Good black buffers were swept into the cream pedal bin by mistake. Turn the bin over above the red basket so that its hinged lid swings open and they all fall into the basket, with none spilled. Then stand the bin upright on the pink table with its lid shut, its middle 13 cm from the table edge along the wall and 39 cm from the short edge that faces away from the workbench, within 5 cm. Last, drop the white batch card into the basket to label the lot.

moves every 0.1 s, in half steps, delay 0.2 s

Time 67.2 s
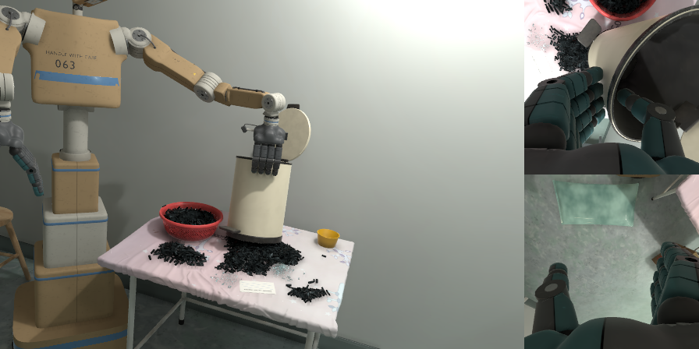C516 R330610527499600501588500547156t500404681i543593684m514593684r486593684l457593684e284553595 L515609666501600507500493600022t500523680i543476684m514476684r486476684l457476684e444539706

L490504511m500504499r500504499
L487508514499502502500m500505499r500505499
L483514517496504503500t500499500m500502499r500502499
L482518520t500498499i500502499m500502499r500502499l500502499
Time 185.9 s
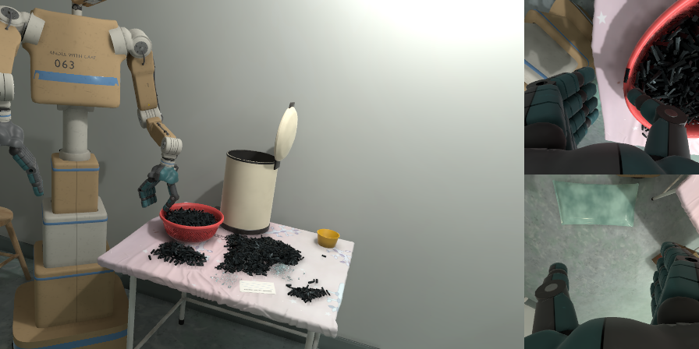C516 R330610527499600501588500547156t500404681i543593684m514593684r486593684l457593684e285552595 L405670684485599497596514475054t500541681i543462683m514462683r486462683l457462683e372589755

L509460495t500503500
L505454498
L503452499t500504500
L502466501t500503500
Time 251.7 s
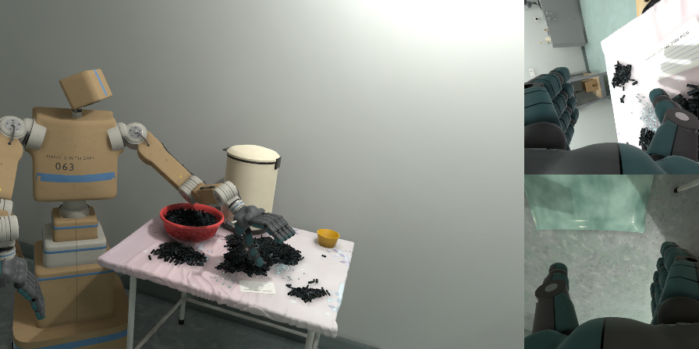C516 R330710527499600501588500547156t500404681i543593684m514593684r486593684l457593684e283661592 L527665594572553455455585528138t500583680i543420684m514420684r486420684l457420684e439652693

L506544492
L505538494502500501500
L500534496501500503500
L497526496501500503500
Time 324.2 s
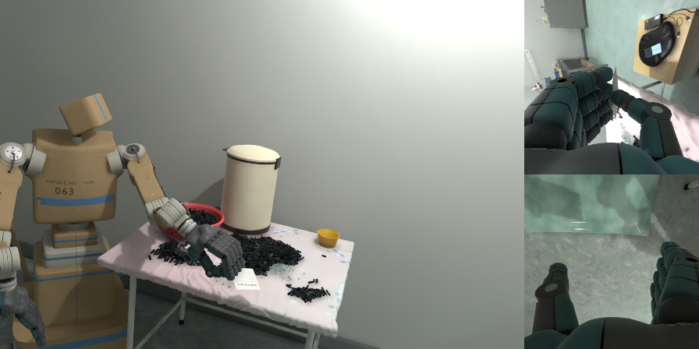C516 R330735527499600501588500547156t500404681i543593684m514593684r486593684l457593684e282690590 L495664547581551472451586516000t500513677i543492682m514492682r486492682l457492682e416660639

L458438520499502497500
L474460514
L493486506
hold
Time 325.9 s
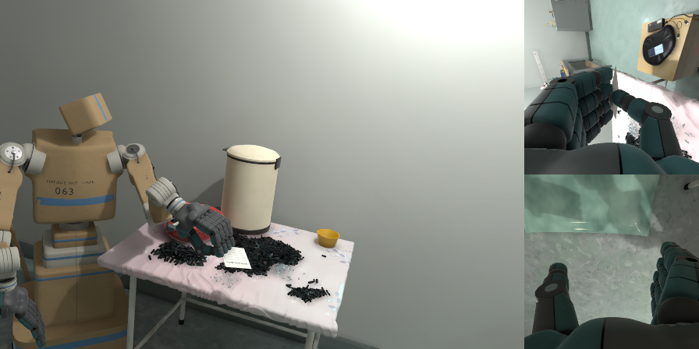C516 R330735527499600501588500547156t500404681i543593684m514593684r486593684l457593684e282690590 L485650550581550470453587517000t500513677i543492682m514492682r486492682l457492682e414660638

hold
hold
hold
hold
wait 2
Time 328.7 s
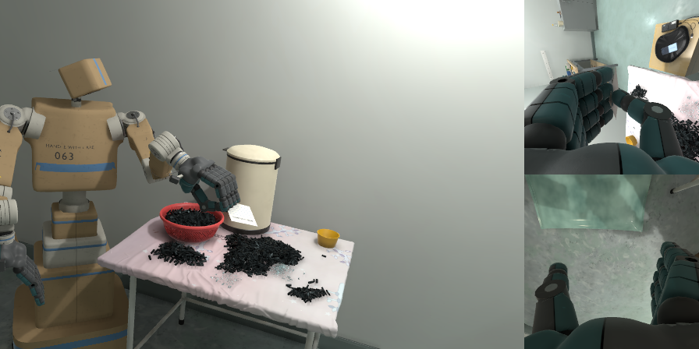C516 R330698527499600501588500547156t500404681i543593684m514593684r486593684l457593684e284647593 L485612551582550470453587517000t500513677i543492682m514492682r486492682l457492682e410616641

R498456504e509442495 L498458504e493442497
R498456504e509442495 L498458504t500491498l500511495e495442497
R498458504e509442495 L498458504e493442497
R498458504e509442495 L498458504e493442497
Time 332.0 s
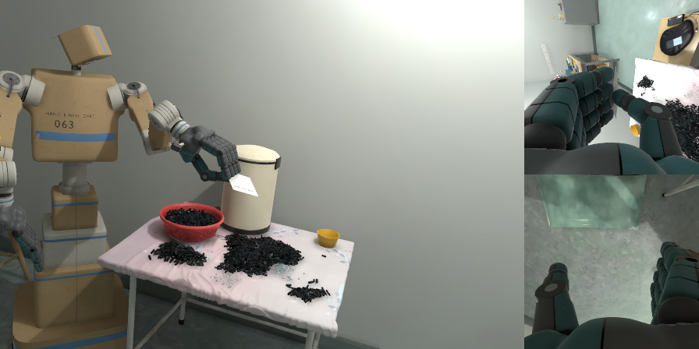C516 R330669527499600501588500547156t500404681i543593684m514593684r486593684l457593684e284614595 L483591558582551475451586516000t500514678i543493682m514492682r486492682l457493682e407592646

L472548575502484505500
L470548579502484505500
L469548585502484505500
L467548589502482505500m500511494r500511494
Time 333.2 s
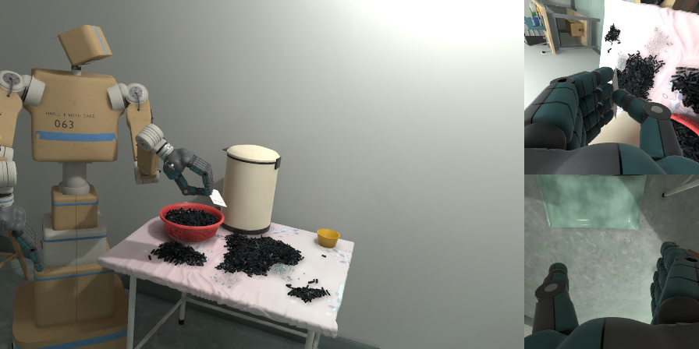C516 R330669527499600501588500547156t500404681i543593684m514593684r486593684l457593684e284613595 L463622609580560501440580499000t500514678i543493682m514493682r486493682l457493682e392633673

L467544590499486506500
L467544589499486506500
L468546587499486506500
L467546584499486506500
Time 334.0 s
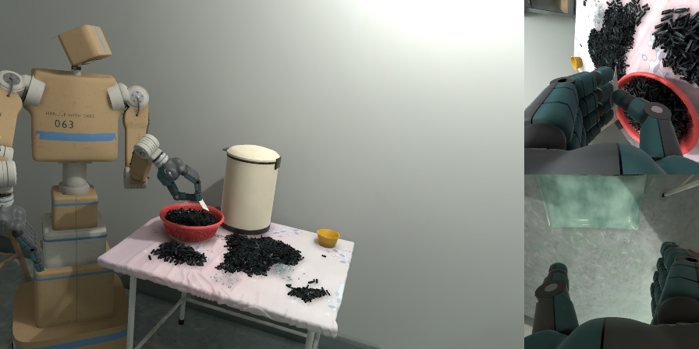C516 R330669527499600501588500547156t500404681i543593684m514593684r486593684l457593684e285613595 L449642647573567514435574485000t500514678i543493682m514493682r486493682l457493682e374649699

L478548552500488509500
L480544543500490509500
L480542539500490509500
L482536534498492508500
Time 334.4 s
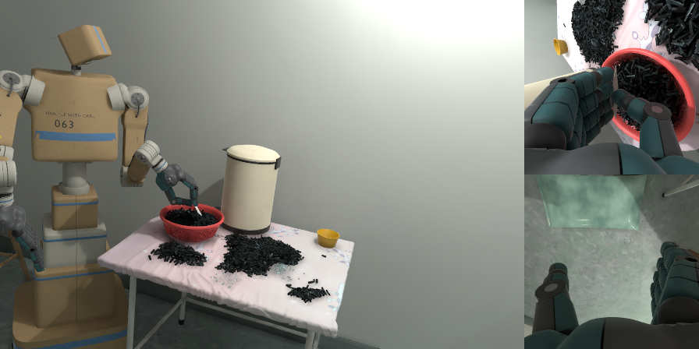C516 R330669527499600501588500547156t500404681i543593684m514593684r486593684l457593684e285613595 L443653661567572519431570479000t500514678i543493682m514493682r486493682l457493682e367652711

L488520521
L496504509499498502500
Lt500488496i500508497m500512494r500512494l500512495
L500498500
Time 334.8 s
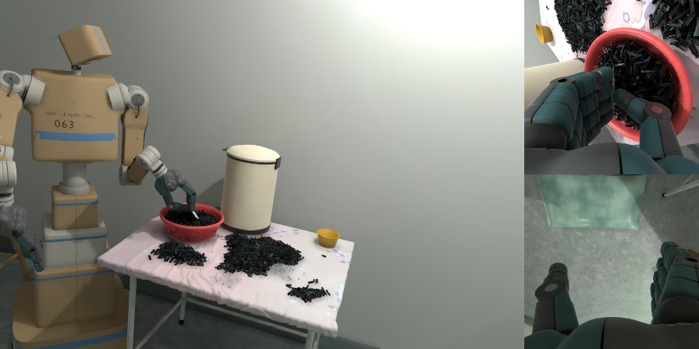C516 R330669527499600501588500547156t500404681i543593684m514593684r486593684l457593684e285613595 L440663669562575522429566474000t500515678i543493682m514493682r486493682l457493682e364653717

hold
hold
L499498502
L500500500
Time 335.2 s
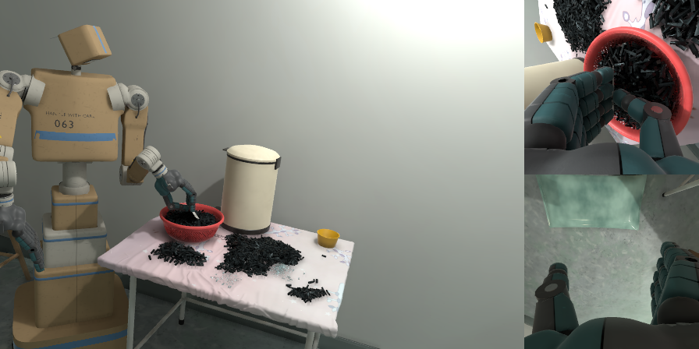C516 R330669527499600501588500547156t500404681i543593684m514593684r486593684l457593684e285613595 L440663669561576523429565474000t500515678i543493682m514493682r486493682l457493682e364653717

hold
L497498501500500500500
hold
L499498502
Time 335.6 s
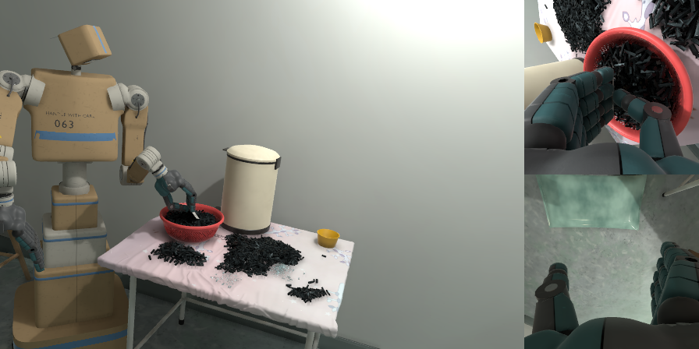C516 R330669527499600501588500547156t500404681i543593684m514593684r486593684l457593684e285613595 L440663669561576523429565474000t500515678i543493682m514493682r486493682l457493682e365653717

hold
hold
hold
hold
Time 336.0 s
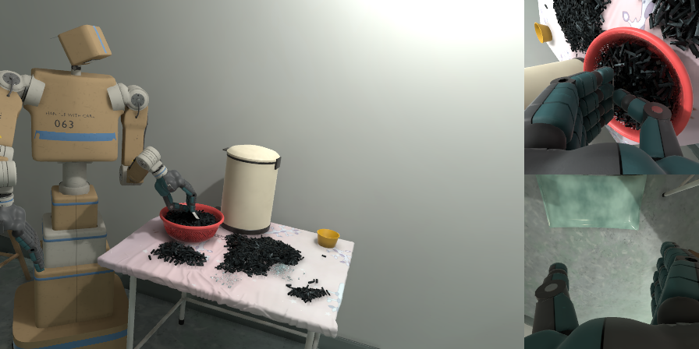C516 R330669527499600501588500547156t500404681i543593684m514593684r486593684l457593684e285613595 L440663669561576523429566474000t500515678i543493682m514493682r486493682l457493682e364653717

hold
hold
hold
hold
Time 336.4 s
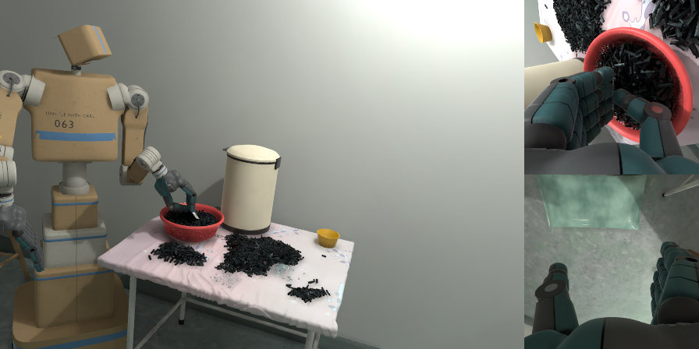C516 R330669527499600501588500547156t500404681i543593684m514593684r486593684l457593684e285613595 L440663669561576523429565474000t500515678i543493682m514493682r486493682l457493682e364653717

hold
hold
hold
hold
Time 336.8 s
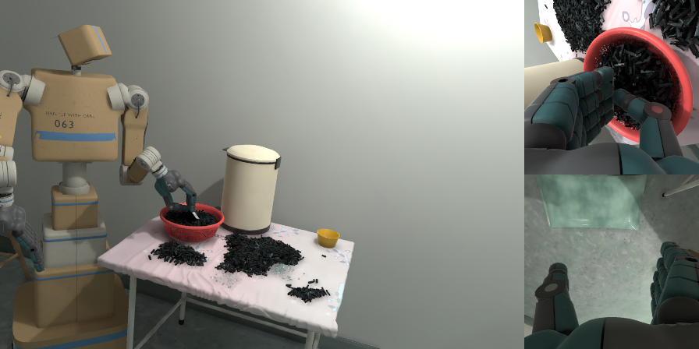C516 R330669527499600501588500547156t500404681i543593684m514593684r486593684l457593684e285613595 L440663669561576523429565474000t500515678i543493682m514493682r486493682l457493682e364653717

hold
hold
hold
hold
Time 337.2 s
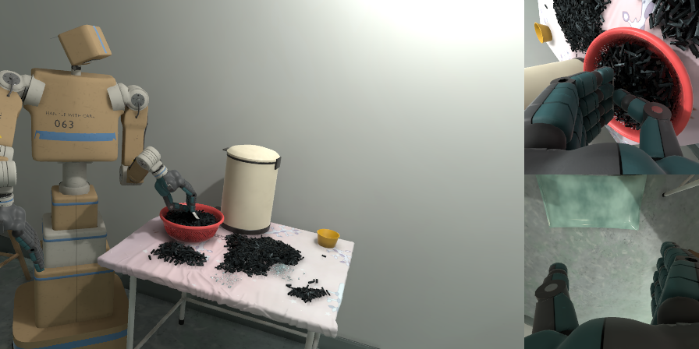C516 R330669527499600501588500547156t500404681i543593684m514593684r486593684l457593684e285613595 L440663669561576523429565474000t500515678i543493682m514493682r486493682l457493682e364653717

hold
hold
hold
hold
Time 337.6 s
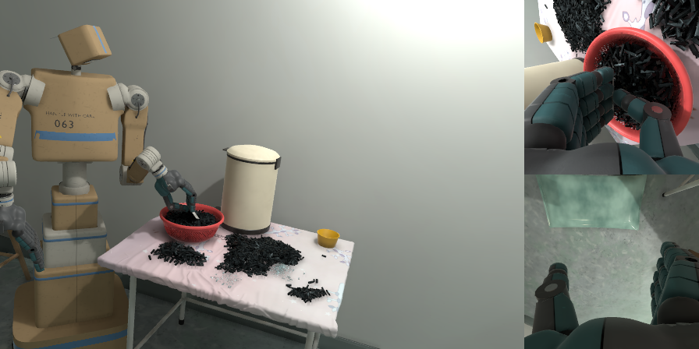C516 R330669527499600501588500547156t500404681i543593684m514593684r486593684l457593684e285613595 L440663669561576523429565474000t500515678i543493682m514493682r486493682l457493682e364653717

hold
hold
hold
hold
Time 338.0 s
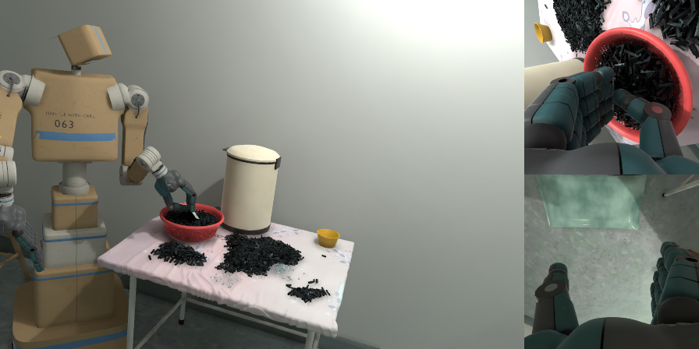C516 R330669527499600501588500547156t500404681i543593684m514593684r486593684l457593684e285613595 L440663669561576523429565474000t500515678i543493682m514493682r486493682l457493682e364653717

hold
hold
hold
hold
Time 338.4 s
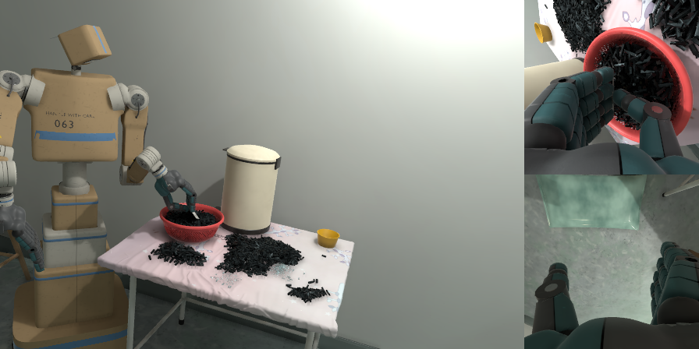C516 R330669527499600501588500547156t500404681i543593684m514593684r486593684l457593684e285613595 L440663669561576523429565474000t500515678i543493682m514493682r486493682l457493682e364653717

hold
hold
hold
hold
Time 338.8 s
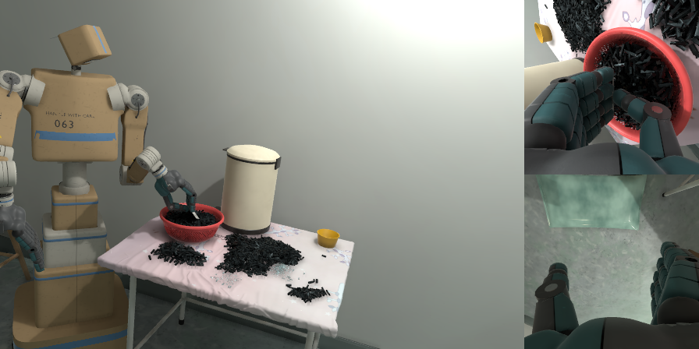C516 R330669527499600501588500547156t500404681i543593684m514593684r486593684l457593684e285613595 L440663669561576523429565474000t500515678i543493682m514493682r486493682l457493682e364653717

hold
hold
hold
hold
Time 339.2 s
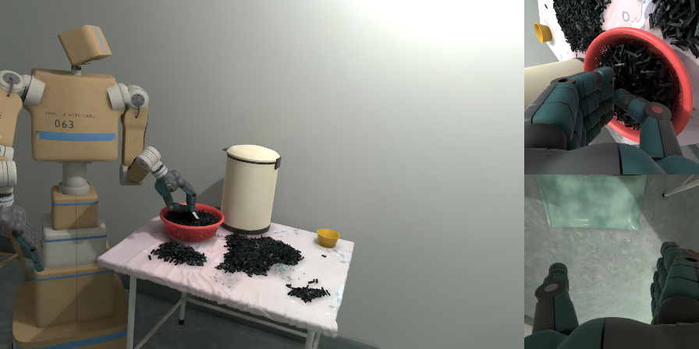C516 R330669527499600501588500547156t500404681i543593684m514593684r486593684l457593684e285613595 L440663669561576523429565474000t500515678i543493682m514493682r486493682l457493682e364653717

hold
hold
hold
hold
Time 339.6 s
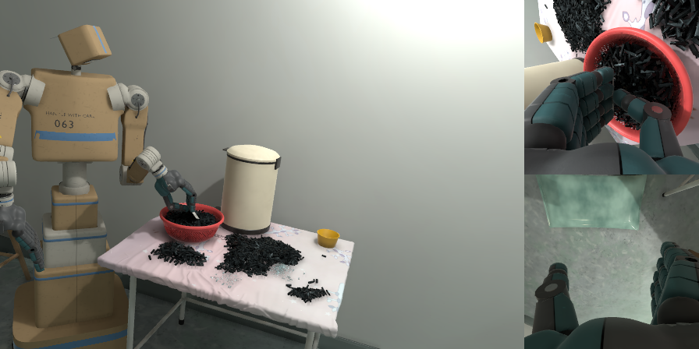C516 R330669527499600501588500547156t500404681i543593684m514593684r486593684l457593684e285613595 L440663669561576523429565474000t500515678i543493682m514493682r486493682l457493682e364653717

hold
hold
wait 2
Lt500488496i500507498m500510495r500510495l500509496
Lt500495498i500503499m500505498r500505498l500504498
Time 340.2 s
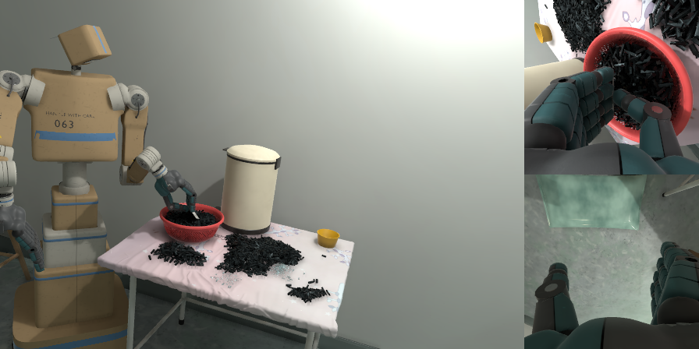C516 R330669527499600501588500547156t500404681i543593684m514593684r486593684l457593684e285613595 L440663669561576523429565474000t500515678i543493682m514493682r486493682l457493682e364653717

Lt500501500i500499500m500499500r500499500l500499500
hold
Lt500502500i500498500m500498500r500498500l500498500
Lt500502500i500498500m500498500r500498500l500498500
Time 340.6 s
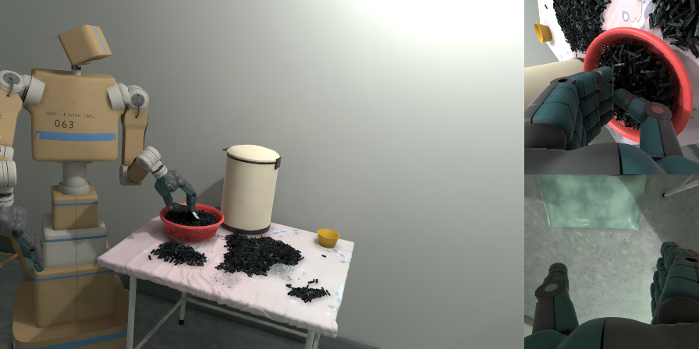C516 R330669527499600501588500547156t500404681i543593684m514593684r486593684l457593684e285613595 L440663669561576523429565474000t500516679i543492682m514492682r486492682l457492682e364653717

Lt500504500i500496500m500496500r500496500l500496500
Lt500512500i500487500m500486500r500486500l500487500
Lt500514501i500484501m500484501r500484501l500484501
Lt500511501
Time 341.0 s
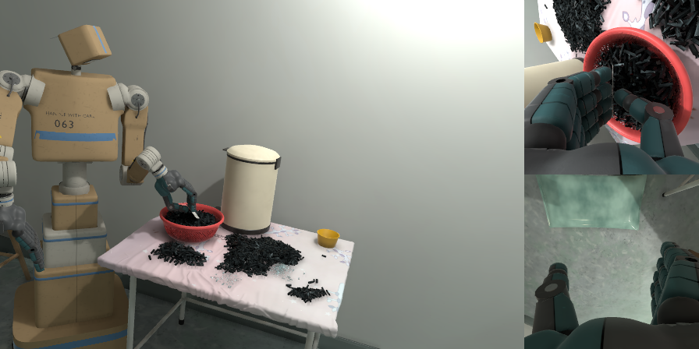C516 R330669527499600501588500547156t500404681i543593684m514593684r486593684l457593684e285613595 L440663669561576523429565474004t500519679i543489682m514489682r486489682l457489682e365653717

Lt500505501i500492501m500492501r500492501l500492501
Lt500502501
Lt500502501
L495486496t500507500i500493500m500493500r500493500l500493500
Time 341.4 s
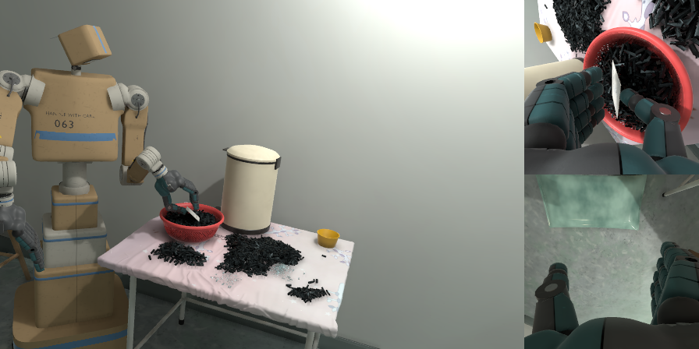C516 R330669527499600501588500547156t500404681i543593684m514593684r486593684l457593684e285613595 L440663669561576523429565474029t500529680i543474683m514474683r486474683l457474683e365653717

L491468487501502498500t500512500i500488500m500488500r500488500l500488500
L487458481500504496500t500517500i500483500m500483500r500483500l500483500
L486456478500504496500
L490454478502504496500
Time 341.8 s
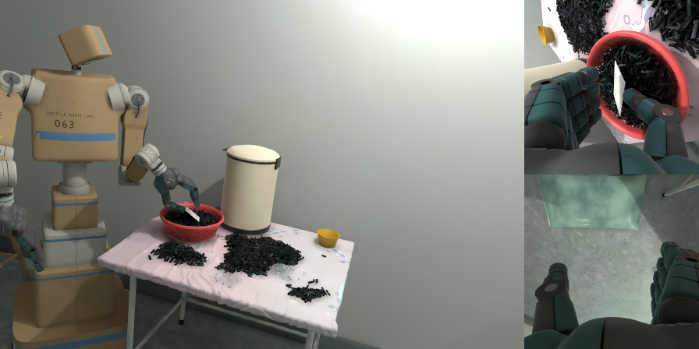C516 R330669527499600501588500547156t500404681i543593684m514593684r486593684l457593684e285613595 L439659667562575522429566475045t500536680i543465684m514465684r486465684l457465684e364652714

L496452476502504496500
L504452469501506494500
L511452463502508492500
L516452457502510492500
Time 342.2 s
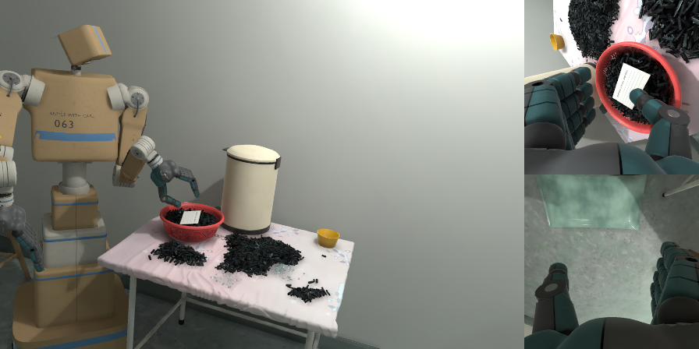C516 R330669527499600501588500547156t500404681i543593684m514593684r486593684l457593684e285613595 L437649661565573520431568478065t500547680i543456684m514456684r486456684l457456684e361651705

L521452450500510491500
L522454444499510493500
L522456439501510494500
L523456438501510494500
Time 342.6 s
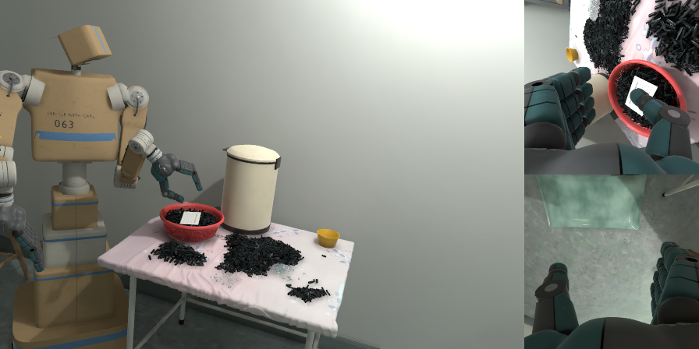C516 R330669527499600501588500547156t500404681i543593684m514593684r486593684l457593684e285613595 L442639651571569516433573483066t500547680i543455684m514455684r486455684l457455684e365649695

L522458435501512494500
L522456433501512494500
L522454433501512494500
L522454433501510494500
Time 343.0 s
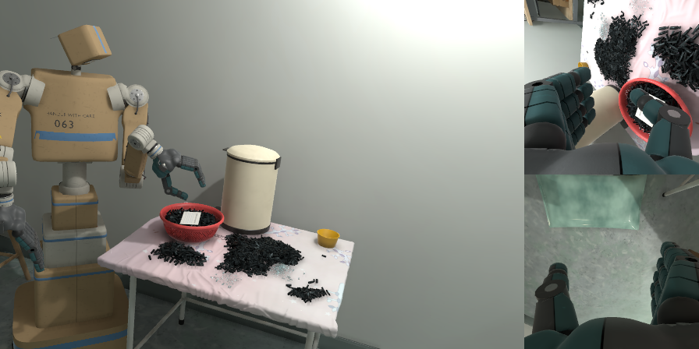C516 R330669527499600501588500547156t500404681i543593684m514593684r486593684l457593684e285613595 L447630636575565512435576489066t500547680i543455684m514455684r486455684l457455684e374644685

L522452435498510495500
L514464456497508496500
L505482485
hold
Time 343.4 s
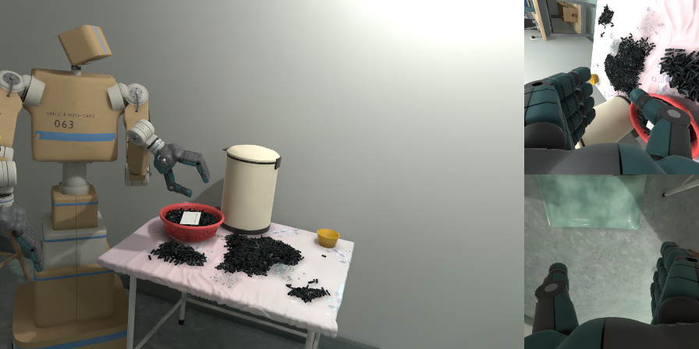C516 R330669527499600501588500547156t500404681i543593684m514593684r486593684l457593684e285613595 L452621621578562507438578494066t500547680i543455684m514455684r486455684l457455684e383637674

hold
hold
hold
hold
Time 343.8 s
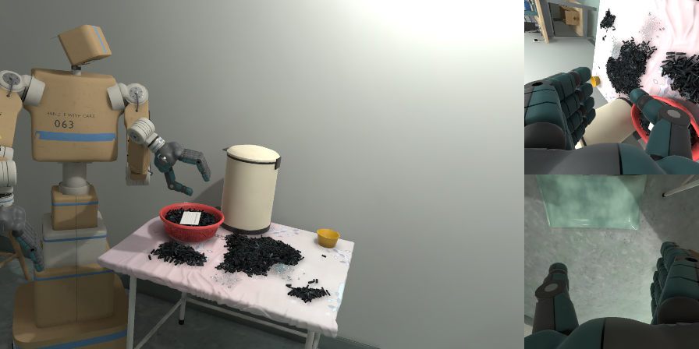C516 R330669527499600501588500547156t500404681i543593684m514593684r486593684l457593684e284613595 L452620620578562506438578494066t500547680i543455684m514455684r486455684l457455684e384636673

hold
hold
hold
hold
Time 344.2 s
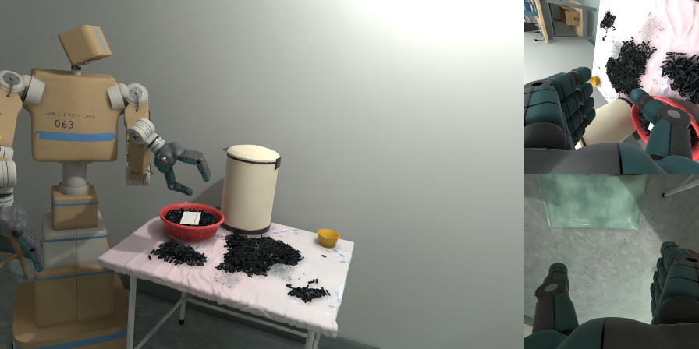C516 R330669527499600501588500547156t500404681i543593684m514593684r486593684l457593684e285613595 L452620620578562506438578494066t500547680i543455684m514455684r486455684l457455684e384636673

hold
hold
hold
hold
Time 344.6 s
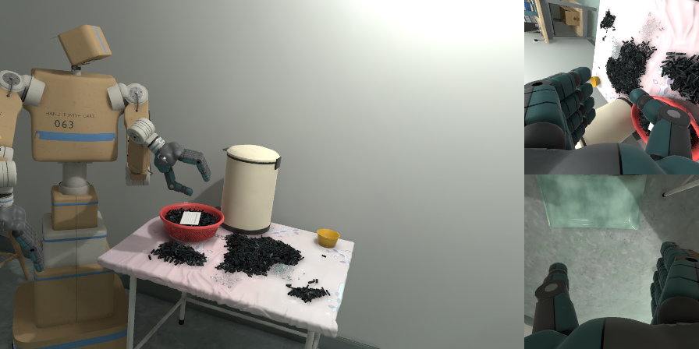C516 R330669527499600501588500547156t500404681i543593684m514593684r486593684l457593684e285613595 L452620620578562506438578494066t500547680i543455684m514455684r486455684l457455684e384636673

hold
hold
hold
hold
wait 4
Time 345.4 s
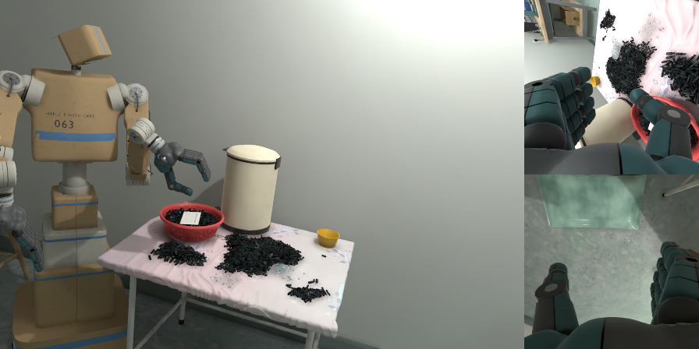C516 R330669527499600501588500547156t500404681i543593684m514593684r486593684l457593684e285613595 L452620620578562506438578494066t500547680i543455684m514455684r486455684l457455684e384636673

hold
hold
hold
hold
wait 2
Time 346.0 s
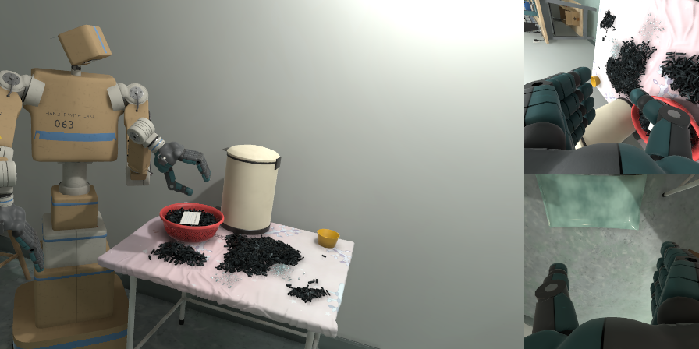C516 R330669527499600501588500547156t500404681i543593684m514593684r486593684l457593684e285613595 L452620620578562506438578494066t500547680i543455684m514455684r486455684l457455684e384636673

hold
hold
hold
hold
hold
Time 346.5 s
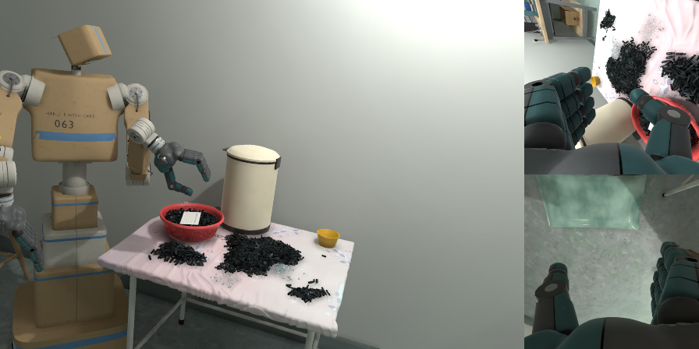C516 R330669527499600501588500547156t500404681i543593684m514593684r486593684l457593684e285613595 L452620620578562506438578494066t500547680i543455684m514455684r486455684l457455684e384636673

hold
hold
hold
hold
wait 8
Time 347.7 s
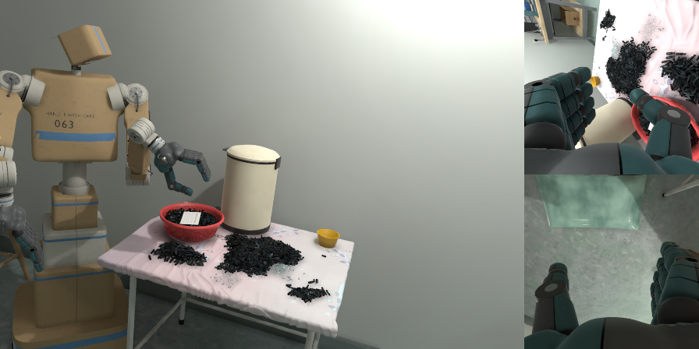C516 R330669527499600501588500547156t500404681i543593684m514593684r486593684l457593684e285613595 L452620620578562506438578494066t500547680i543455684m514455684r486455684l457455684e384636673

hold
hold
hold
hold
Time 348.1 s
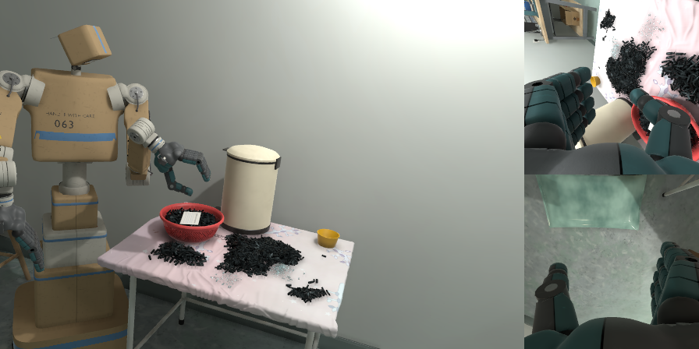C516 R330669527499600501588500547156t500404681i543593684m514593684r486593684l457593684e285613595 L452620620578562506438578494066t500547680i543455684m514455684r486455684l457455684e384636673

hold
hold
hold
hold
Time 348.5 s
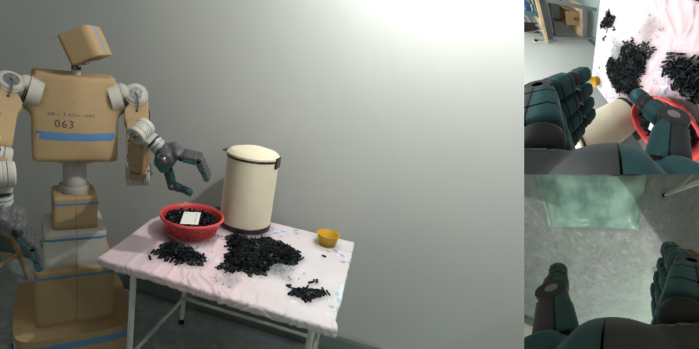C516 R330669527499600501588500547156t500404681i543593684m514593684r486593684l457593684e285613595 L452620620578562506438578494066t500547680i543455684m514455684r486455684l457455684e384636673

hold
hold
hold
hold
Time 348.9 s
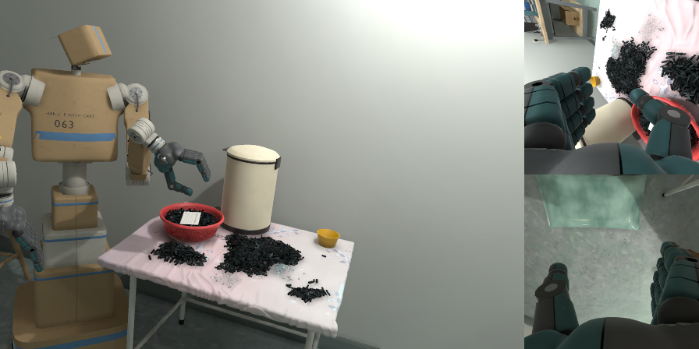C516 R330669527499600501588500547156t500404681i543593684m514593684r486593684l457593684e285613595 L452620620578562506438578494066t500547680i543455684m514455684r486455684l457455684e384636673

hold
hold
hold
hold
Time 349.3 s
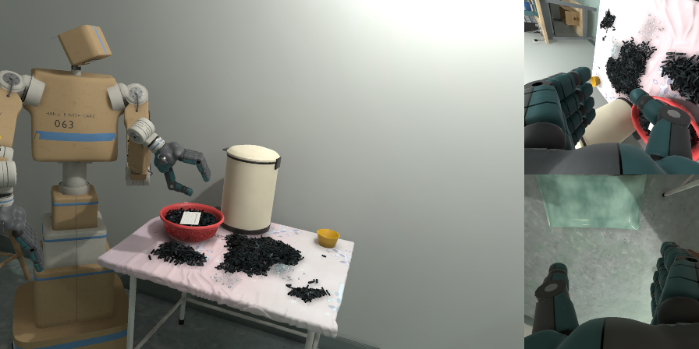C516 R330669527499600501588500547156t500404681i543593684m514593684r486593684l457593684e285613595 L452620620578562506438578494066t500547680i543455684m514455684r486455684l457455684e384636673

hold
hold
hold
hold
